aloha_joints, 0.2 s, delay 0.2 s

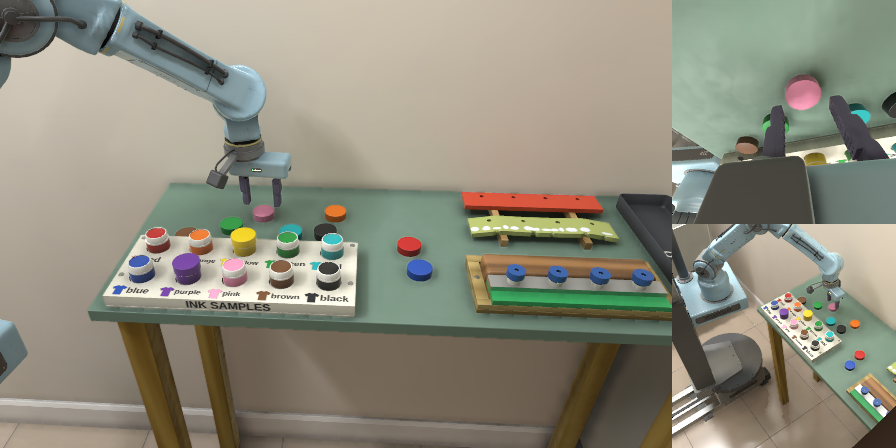R joints 44 41 1 86 -18 61 -65, 478 -398 41, 0 -1 -100, 10 -100 1, 46. Torso joints 455. Base. Camera -274 -748 535, 80 20 -56, 24 -97 0
[0.775, 0.714, 0.025, 1.507, -0.311, 1.072, -1.128, 0.63, 0.455, 0.000, 0.000, 0.000]

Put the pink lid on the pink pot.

[0.775, 0.722, 0.025, 1.506, -0.307, 1.061, -1.124, 0.63, 0.455, 0.000, 0.000, 0.000]
